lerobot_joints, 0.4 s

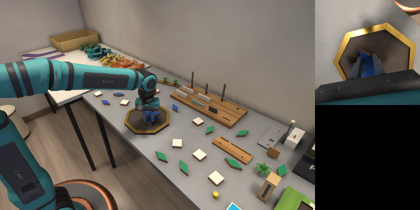R joints -19 -4 117 0 67 -47, 563 174 35, 0 0 -100, -92 40 0, 28. Base. Camera 387 -508 637, 25 77 -59, 94 -35 -5
{"j1.pos": -19.1, "j2.pos": -3.6, "j3.pos": 117.0, "j4.pos": 0.0, "j5.pos": 66.6, "j6.pos": -47.2, "grip.pos": 26, "forward.pos": 0.0, "left.pos": 0.0, "turn_left.pos": 0.0}

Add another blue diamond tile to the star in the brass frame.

{"j1.pos": -19.0, "j2.pos": -3.6, "j3.pos": 116.9, "j4.pos": 0.0, "j5.pos": 66.6, "j6.pos": -47.2, "grip.pos": 37, "forward.pos": 0.1, "left.pos": -0.1, "turn_left.pos": 0.0}
